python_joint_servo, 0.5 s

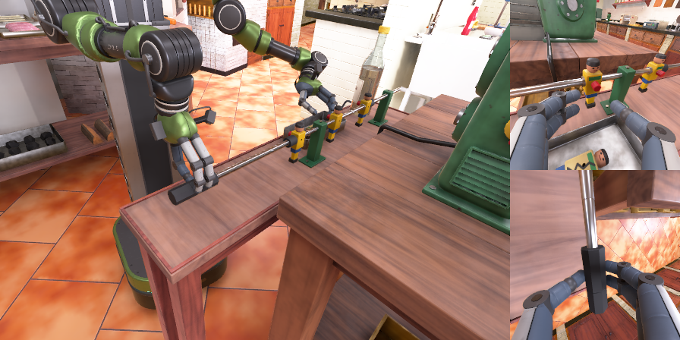R joints -17 13 82 1 -105 7, 573 -74 116, 49 8 -87, 85 16 50, 23, tips 0 -20 144, 12 20 146, -12 20 146. L joints 64 1 70 64 -112 -15, 424 419 113, 91 -24 -34, -26 -97 0, 43, tips 0 31 145, 12 -29 147, -12 -29 147. Torso joints 830. Base. Camera 983 -238 466, -65 48 -58, 55 83 6
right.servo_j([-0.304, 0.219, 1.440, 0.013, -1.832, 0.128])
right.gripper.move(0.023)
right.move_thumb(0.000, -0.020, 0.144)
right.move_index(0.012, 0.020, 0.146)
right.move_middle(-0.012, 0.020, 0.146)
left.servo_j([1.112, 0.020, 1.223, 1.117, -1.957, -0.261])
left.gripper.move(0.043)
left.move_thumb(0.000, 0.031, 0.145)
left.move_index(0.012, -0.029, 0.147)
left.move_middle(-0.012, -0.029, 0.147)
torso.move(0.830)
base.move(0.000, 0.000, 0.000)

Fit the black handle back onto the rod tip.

right.servo_j([-0.392, 0.234, 1.419, 0.016, -1.823, 0.217])
right.gripper.move(0.008)
right.move_thumb(0.000, 0.004, 0.134)
right.move_index(0.012, -0.002, 0.138)
right.move_middle(-0.012, -0.002, 0.138)
left.move_thumb(0.000, 0.032, 0.145)
left.move_index(0.012, -0.030, 0.146)
